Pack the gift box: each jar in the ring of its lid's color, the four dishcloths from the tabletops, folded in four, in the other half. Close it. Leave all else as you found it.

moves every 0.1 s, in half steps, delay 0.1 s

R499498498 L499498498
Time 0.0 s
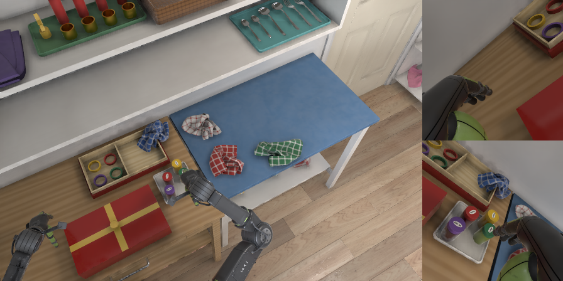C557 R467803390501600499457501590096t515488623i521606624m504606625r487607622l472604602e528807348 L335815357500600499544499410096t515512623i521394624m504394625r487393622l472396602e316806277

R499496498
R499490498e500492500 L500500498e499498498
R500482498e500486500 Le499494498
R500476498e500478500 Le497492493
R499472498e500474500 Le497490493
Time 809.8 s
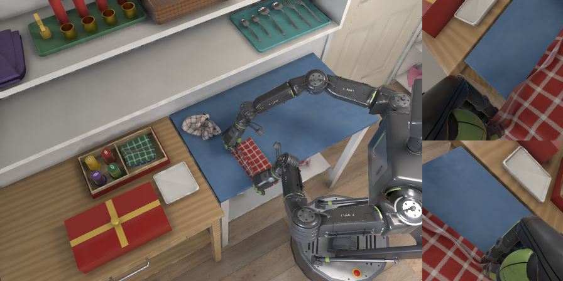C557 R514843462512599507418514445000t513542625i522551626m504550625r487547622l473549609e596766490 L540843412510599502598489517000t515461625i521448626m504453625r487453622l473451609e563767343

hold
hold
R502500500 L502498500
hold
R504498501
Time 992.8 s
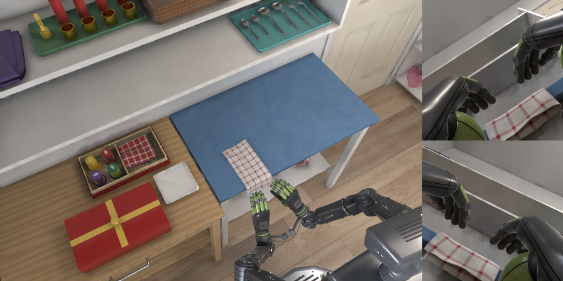C557 R555858415425500566491401490068t515505624i521588625m504588625r487589622l473589609e644826384 L535857404472500596487599496067t515495625i521412625m504412625r488411622l472409609e518823318

hold
hold
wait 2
R502498500
hold
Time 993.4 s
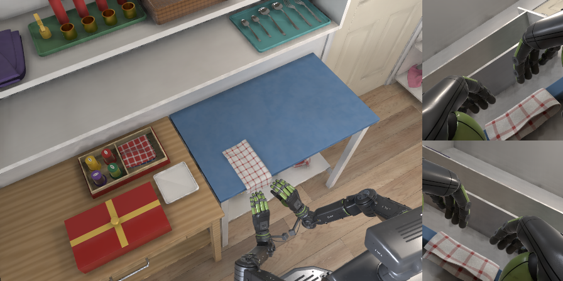C557 R555857415425500567491401490068t515505624i521588625m504588625r487589622l473589609e644827384 L535857404472500596487599496067t515495625i521412625m504412625r488411622l472409609e518823318

hold
hold
R500496502 L500496502
R497496503 L497496505
R497496505 L496496507
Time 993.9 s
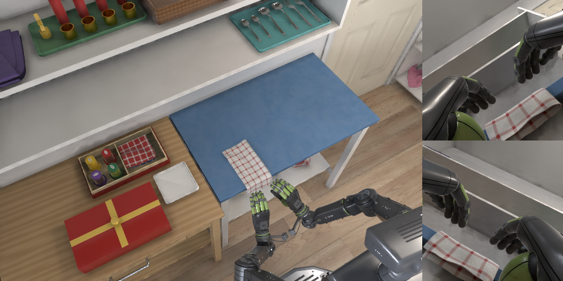C557 R555857415425500567491401490068t515505624i521588625m504588625r487589622l473589609e644826384 L535857404472500596487599496067t515495625i521412625m504412625r488411622l472409609e518823318

R496496507 L496498509
R496496507 L496498509
R496498507 L496496509
R496498507 L496496509
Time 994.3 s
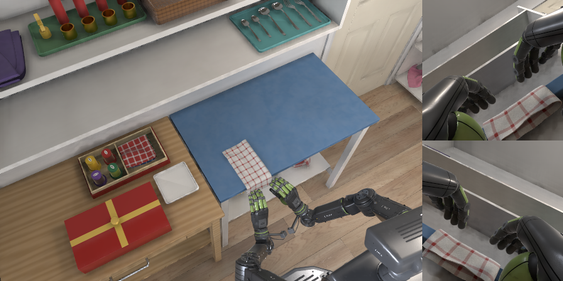C557 R554857417425500567491401490068t515505624i521588625m504588625r487589622l473589609e643826384 L533857407472500596487599496067t515495625i521412625m504412625r488411622l472409609e519823319

R496496507 L496496509
R497496505 L496496507
R497498505 L496496507
R496498507 L496498509
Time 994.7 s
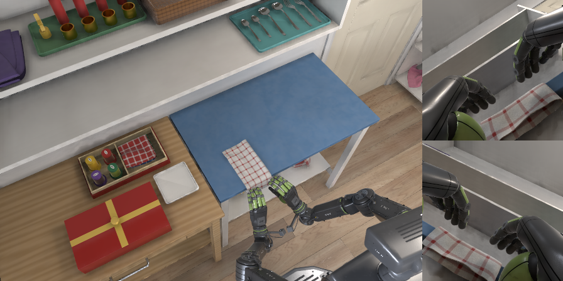C557 R553857419425500567491401490068t515505624i521588625m504588625r487589622l473589609e642826384 L532856409472500596487599496067t515495625i521412625m504412625r488411622l472409609e520823320

R496496507 L494498509
R494496507 L494498507
R494496507 L496496507
R496496507 L496496509
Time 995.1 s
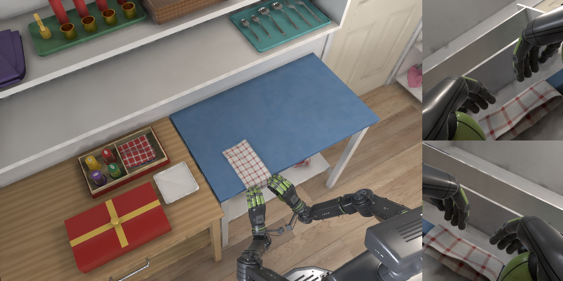C557 R552857421425500567491401490068t515505624i521588625m504588625r487589622l473589609e640826383 L531856411472500596487599496067t515495625i521412625m504412625r488411622l472409609e521823321

R496496507 L496496509
R496496507 L496496507
R496496509 L496496507
R494496509 L496496507
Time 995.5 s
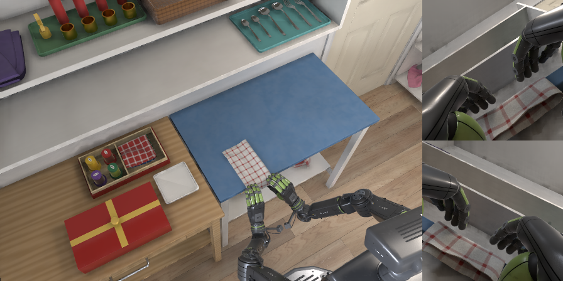C557 R551856423425500567491401490068t515505624i521588625m504588625r487589622l473589609e639826383 L530856413472500596487599496067t515495625i521412625m504412625r488411622l472409609e521823322

R494494507 L496494507
R496494507 L494494507
R496494509 L494496507
R496494507 L497494505
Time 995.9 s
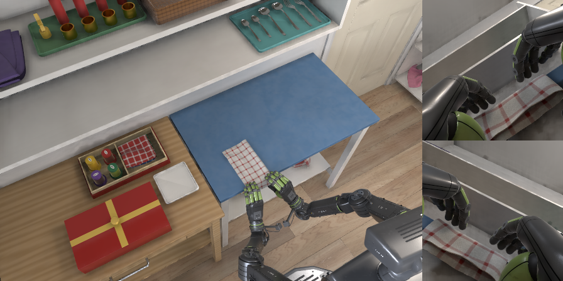C557 R550856425425500567491401490068t515505624i521588625m504588625r487589622l473589609e637825383 L529855415472500596487599496067t515495625i521412625m504412625r488411622l472409609e522823323

R499490504 L500490502
R500486500 L500486500
R500486498 L500486498
R501486496 L500486498
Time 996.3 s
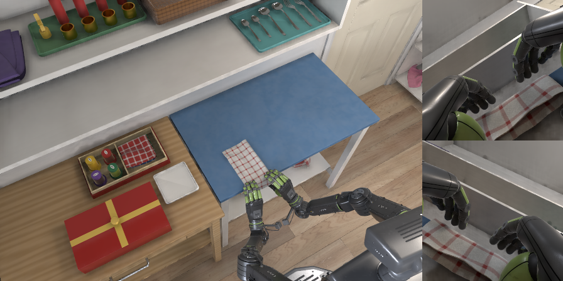C557 R549854426425500567491401490068t515505624i521588625m504588625r487589622l473589609e637825384 L528854416472500596487599496067t515495625i521412625m504412625r488411622l472409609e521822323

R503486497 L503486497
R503486495 L503486495
R503488495 L504488493
R506488493 L504488493
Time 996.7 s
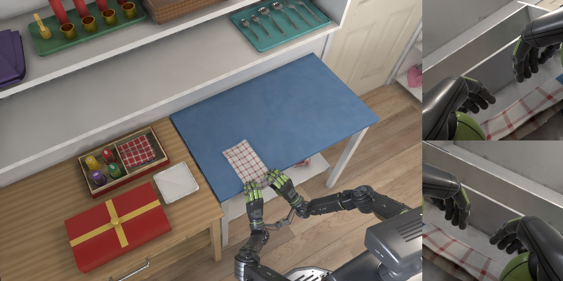C557 R550852425426500567490401490068t515505624i521588625m504588625r487589622l473589609e639823386 L529851415472501596487599496067t515495625i521412625m504412625r488411622l472409609e518820323

R506488491 L504490493
R506488491 L504490493
R504490493 L506490491
R504490491e504492509 L506490491
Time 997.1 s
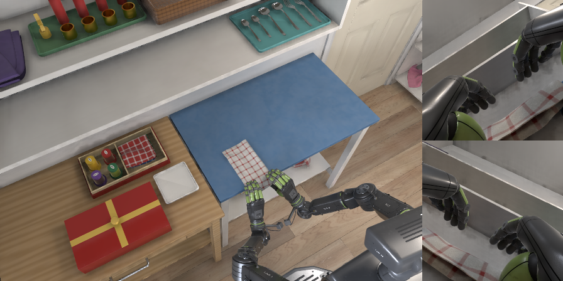C557 R551850424426500567491401490068t515505624i521588625m504588625r487589622l473589609e642822388 L529850414472501596487599496067t515495625i521412625m504412625r488411622l472409609e516819322

R504490491 L506492491
R506488491 L504492491
R506490491 L504492491
R506490491 L505492489
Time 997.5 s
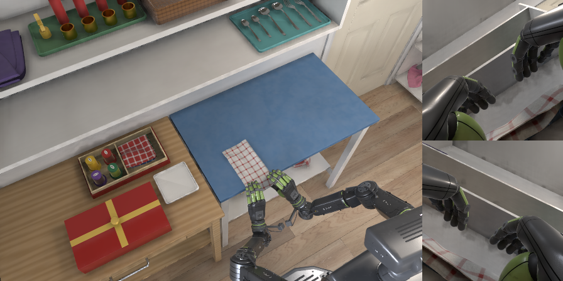C557 R551848422426500567491401490068t515505624i521588625m504588625r487589622l473589609e644821390 L530848412472501596487599496067t515495625i521412625m504412625r488411622l472409609e514818321

R504490491 L507492489
R506490491 L507490489e495492503
R506492491 L507492489
R506492491 L506492491
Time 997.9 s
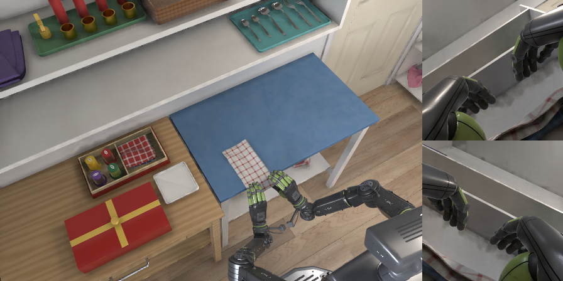C557 R552846420426500567491401490068t515505624i521588625m504588625r487589622l473589609e646820390 L531847410472500596487599496067t515495625i521412625m504412625r488411622l472409609e513817320

R504494491 L506494491
hold
R500496498
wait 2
R502500499t500506500i500494500m500495500r500495500l500497500 L500498498t500496500i500506500m500505500r500505500l500506501
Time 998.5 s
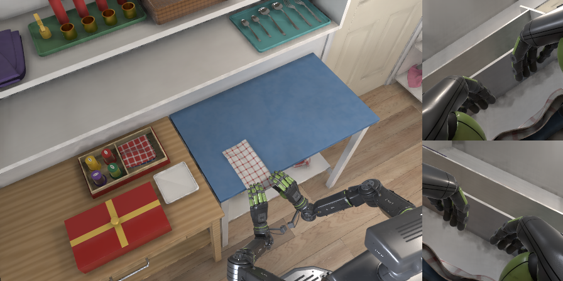C557 R553846419425500567491401490068t515505624i521588625m504588625r487589622l473589609e647820391 L532846409472500596487599496067t515495625i521412625m504412625r488411622l472409609e512816320

R502502499l500497500 L500500498
R502502499m500495500r500495500l500498500 L499502498t500496500i500506500m500505500l500506500
R500502500t500505500i500495500m500495500r500495500l499501499 L500502500t500496500i500505500m500505500r500505500l500504500
R500502500t500504500i500495500m500495500r500495500l499503498 L500502500t500496500i500505500m500505500r500505500l500504500
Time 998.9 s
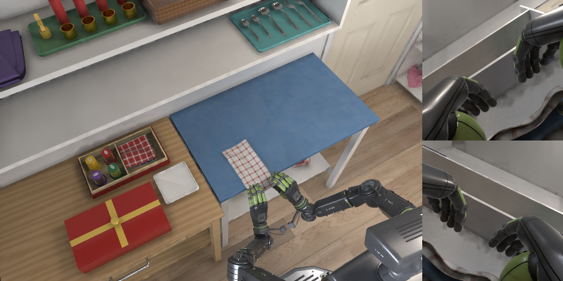C557 R553846419425500567491401490057t515511624i521582625m504583625r487584622l474583611e647820391 L532847409472500596487599496058t515491625i521418625m504417625r488416622l473416609e512817320

R500502500t500504500i500495500m500495500r500495500l499503498 L500502500t500496500i500505500m500505500r500505500l500505500
R502502500t500504500i500495500m500495500r500495500l499508498 L499502498t500496500i500505500m500505500r500505500
R502502499t500504500i500495500m500495500r500495500 L500502498t500496500i500505500m500505500r500505500l500504500
R500502498t500504500i500495500m500495500r500495500 L500502498t500496500i500505500m499504500r500505500l500504500
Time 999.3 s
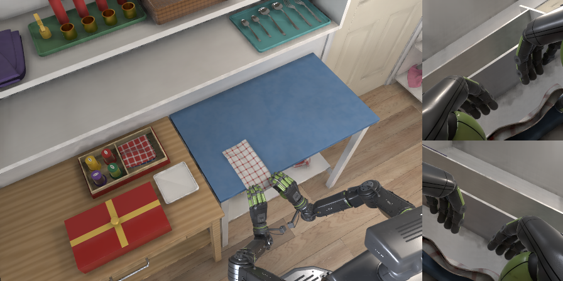C557 R553847420425500567491401490046t515516624i521576625m504577625r487577622l473586610e646820390 L532848409472500596487599496047t515486625i521424625m505424625r488422622l473421609e513817320

R500502500t500504500i500495500m500495500r500495500 L500500500t500496500i500504500m499504500r500505500l500505500
R502502500t500504500i500496500m500495500r500494500 L500500500t500495500i500504500m500504500r500505500l500504500
Rt500504500i500495500m500496500r500494500 L500502500t500495500i500504500m500504500r500505500l500505500
R502502499t500504500i500495500m500496500r500494500 L500502498t500495500i500504500m500504500r500505500l500505500
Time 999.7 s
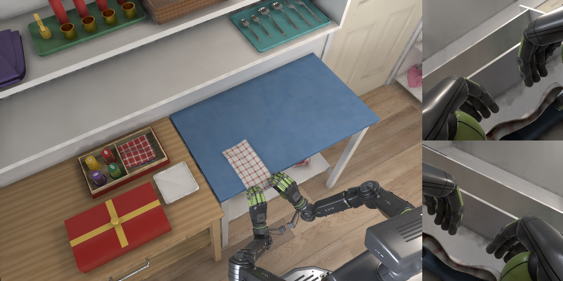C557 R553848420425500567491401490036t515520624i521570625m504571625r487571622l472590609e646821390 L531848409472500596487599496037t515481625i521430625m504429625r488429622l472426609e513818320

Rt499504500i500496500m500496500r500494500 L500502498t500495500i500504500m500504500r500505500l500505500
R500502500t499504500i500495500m500496500r500494500 L500502498t500495500i500504500m500504500r500505500l500505500
R500502500t500504500i500495500m500495500r500494500 L498502500t500495500i500504500m500504500r500505500l500505500
R502502500t500504500i500495500m500496500r500494500 Lt500494500i500504500m500504500r500505500l500505500
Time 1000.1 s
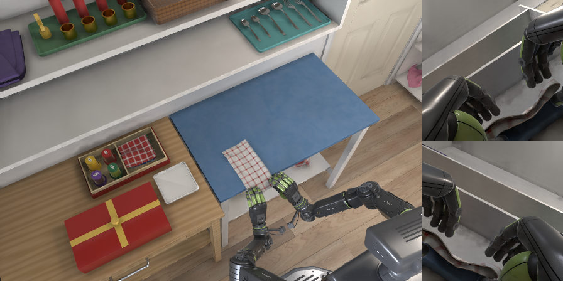C557 R553849420425500567491401490026t515525624i521564625m504566625r487563622l472590609e645821389 L531849409472500596487599496026t515476625i521435625m504434625r488435622l472433609e514818320

R502502500t500504500i500495500m500495500r500494500 L500502500t500494500i500504500m500504500r500505500l500506500
R502502499t500504500i500495500m500495500r500494500 L500502498t500494500i500504500m500504500r500506500l500506500
R502502499t500504500i500495500m500495500r500494500 L500502498t500495500i500505500m500504500r500506500l500506500
R502502500t500504500i500495500m500495500r500494500 Lt500494500i500505500m500505500r500506500l500506500
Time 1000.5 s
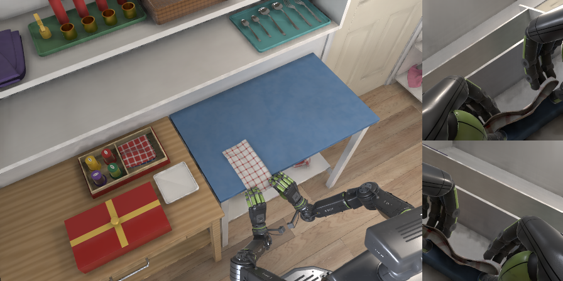C557 R553850420425500567491401490015t515529624i521558625m504560625r487556622l472590609e645822389 L531850409472500596487599496015t515469625i521439625m504438625r488441622l472440609e514819320

R500502500t500504500i500495500m500495500r500494499 L500500500t500494500i500505500m500505500r500506500l500506500
R500502498t500504500i500495500m500495500r500494499 L498502500t500494500i500505500m500505500r500506500l500506500
R500502498t500504500i500494500m500495500r500495500 Lt500494500i500505500m500505500r500506500l501506500
Rt500505500i500494499m500495500 L500500498t500494500i500505500m500505500r500506499l501505500
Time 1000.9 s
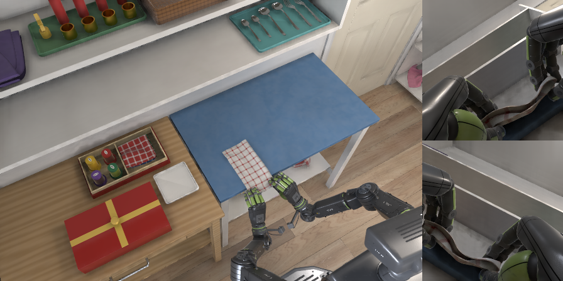C557 R553851421425500567491401490005t515534625i521553626m504554625r487549621l472590609e644822388 L531851409472500596487599496002t515462625i521445626m504444625r488448622l472447610e515819320

Rt500505500i500494499m500495500 Lt500493499i500506499m500505500
Rt500507499m500495500 Lt500492499i500507498m500506500
Rt501506498m500499499 Lt500496499i500507498m500506500
Rt502513496i499493497m500498498 Lt500493498i499505499m500503499
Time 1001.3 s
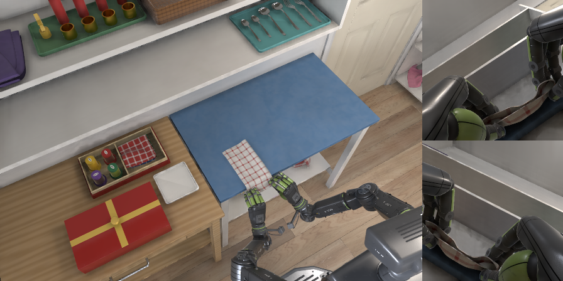C557 R553851421425500567491401490001t514534626i521550626m504549626r488547622l472590609e644822388 L531851409472500596487599496000t515462626i522446626m504448627r488453621l473451610e515819320

Rt503518494i499490496m500497498 Lt500486495i499509497m501504497
Rt503518494i499490496 Lt501479493i498511496m501505496
Lt501478493i499511496
hold
hold
